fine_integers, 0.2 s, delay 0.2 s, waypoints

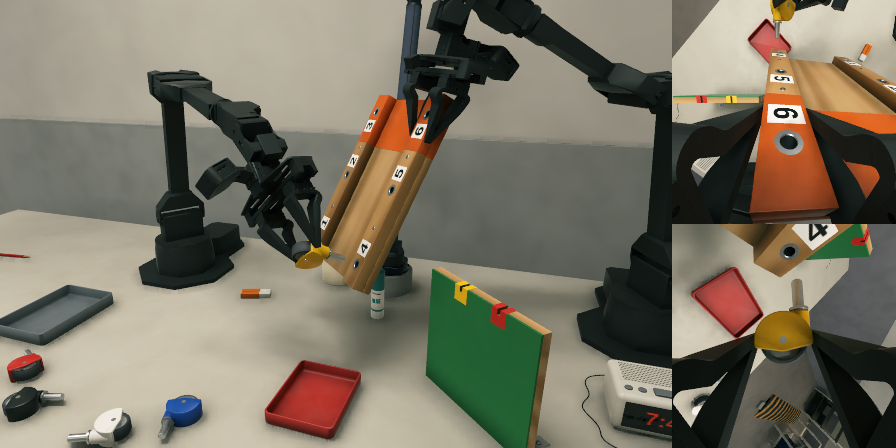R 363 -38 220, 39 57 -72, 26 68 68, 46. L 238 99 367, 15 -21 -97, -74 -67 3, 37. Camera 945 216 469, -89 -32 -32, -33 94 -1
36274,-3822,21994,5750,26177,9921,4592,23773,9946,36681,27373,-12140,3402,3697

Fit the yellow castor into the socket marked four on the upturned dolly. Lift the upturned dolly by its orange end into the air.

34933,-3022,20994,6318,26010,9333,3591,23727,9985,36592,27356,-12044,3289,2615
